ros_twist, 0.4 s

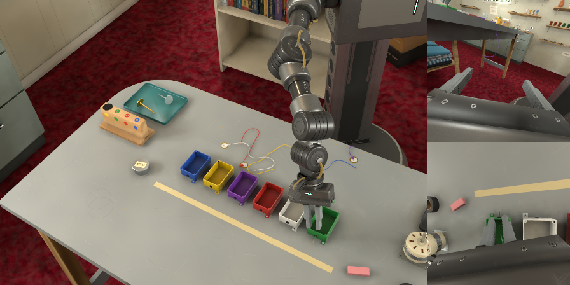R 784 -381 905, 43 3 -90, -43 -87 -24, 16. L 474 138 745, -14 -98 -13, -99 14 -3, 110. Camera 1514 -609 2062, -68 -2 -73, 7 99 -8

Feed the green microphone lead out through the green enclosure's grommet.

right_twist: {linear: {x: 0.032, y: -0.021, z: 0.003}, angular: {x: -0.18, y: -0.35, z: -0.30}}
right_gripper: {position: 0.016}
left_twist: {linear: {x: 0.000, y: 0.000, z: 0.000}, angular: {x: 0.00, y: 0.00, z: 0.00}}
left_gripper: {position: 0.110}
